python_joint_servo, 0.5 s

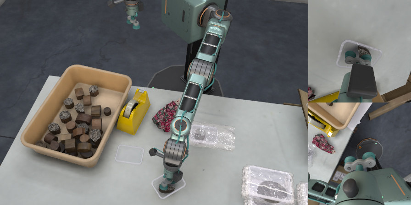R joints 151 -15 59 72 63 -71 -2, 448 90 325, 0 0 -100, 0 -100 0, 40. L joints 98 34 -2 24 4 -57 57, 679 663 23, 23 15 -96, 97 9 24, 0. Torso joints 522. Camera 994 1012 1115, -36 -51 -78, -81 58 0
right.servo_j([2.644, -0.260, 1.036, 1.255, 1.096, -1.231, -0.043])
right.gripper.move(0.040)
left.servo_j([1.715, 0.597, -0.032, 0.415, 0.078, -0.997, 1.001])
left.gripper.move(0.000)
torso.move(0.522)

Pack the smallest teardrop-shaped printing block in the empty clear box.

right.servo_j([2.645, -0.256, 1.040, 1.260, 1.097, -1.229, -0.042])
left.servo_j([1.796, 0.592, -0.066, 0.506, 0.103, -0.976, 0.980])
left.gripper.move(0.040)
